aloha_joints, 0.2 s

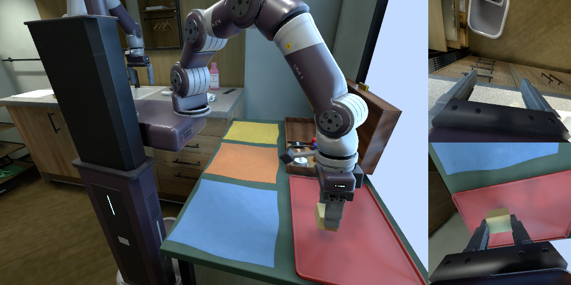R joints 117 36 27 78 6 34 -38, -147 -613 83, 1 -11 -99, 100 9 -1, 46. L joints 6 -11 18 125 -1 49 0, 305 214 256, -1 1 -100, -10 100 1, 94. Torso joints 700. Base. Camera -540 -509 431, 82 34 -45, 36 -93 -4
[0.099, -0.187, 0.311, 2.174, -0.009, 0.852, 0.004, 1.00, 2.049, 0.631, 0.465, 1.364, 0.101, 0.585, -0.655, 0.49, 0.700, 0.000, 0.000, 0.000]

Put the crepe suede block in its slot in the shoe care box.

[0.100, -0.193, 0.322, 2.168, -0.008, 0.853, 0.003, 1.00, 1.939, 0.612, 0.456, 1.415, 0.092, 0.559, -0.540, 0.44, 0.701, 0.000, 0.000, 0.000]
